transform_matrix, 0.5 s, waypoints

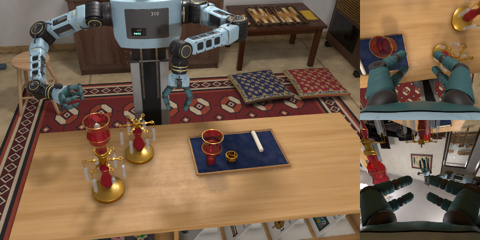R 409 -290 257, 40 92 -1, -92 40 0, 24, tips 19 -20 109, 19 20 109, -19 20 109, -19 -20 109. L 545 95 300, 24 -8 -97, -9 -99 6, 50, tips 19 33 131, 19 -34 131, -19 -34 131, -19 35 131. Base. Camera 1660 -7 1118, -78 8 -62, 10 100 1
right matrix: -0.005 -0.917 0.399 0.409 -0.006 0.399 0.917 -0.290 -1.000 0.002 -0.008 0.257; gripper: 0.024; thumb: 0.019 -0.020 0.109; index: 0.019 0.020 0.109; middle: -0.019 0.020 0.109; ring: -0.019 -0.020 0.109
left matrix: 0.967 -0.092 0.238 0.545 -0.074 -0.994 -0.084 0.095 0.245 0.064 -0.968 0.300; gripper: 0.050; thumb: 0.019 0.033 0.131; index: 0.019 -0.034 0.131; middle: -0.019 -0.034 0.131; ring: -0.019 0.035 0.131
base: 0.000 0.000 0.000

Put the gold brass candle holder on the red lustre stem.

right matrix: -0.006 -0.917 0.399 0.409 -0.007 0.399 0.917 -0.290 -1.000 0.002 -0.008 0.257; gripper: 0.023; thumb: 0.019 -0.019 0.109; ring: -0.019 -0.019 0.109
left matrix: 0.804 0.529 0.271 0.597 0.566 -0.821 -0.076 0.248 0.182 0.214 -0.960 0.296; thumb: 0.019 0.034 0.131; index: 0.019 -0.033 0.131; middle: -0.019 -0.033 0.131; ring: -0.019 0.033 0.131
